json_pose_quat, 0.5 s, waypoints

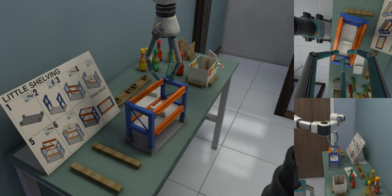R 465 -77 222, -4 0 -100, 93 -37 -4, 32, tips 0 -22 199, 20 11 199, -19 11 200. Base. Camera 125 614 636, 43 -72 -55, -86 -51 0
{"arm": {"position": [0.465, -0.077, 0.222], "rotation": [0.010, -0.827, -0.561, 0.019], "gripper": 0.032, "thumb": [0.000, -0.022, 0.199], "index": [0.020, 0.011, 0.199], "middle": [-0.019, 0.011, 0.200]}, "base": [0.000, 0.000, 0.000]}

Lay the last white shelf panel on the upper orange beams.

{"arm": {"position": [0.575, -0.198, 0.180], "rotation": [0.008, -0.960, -0.279, 0.006], "gripper": 0.031, "index": [0.020, 0.011, 0.200]}}
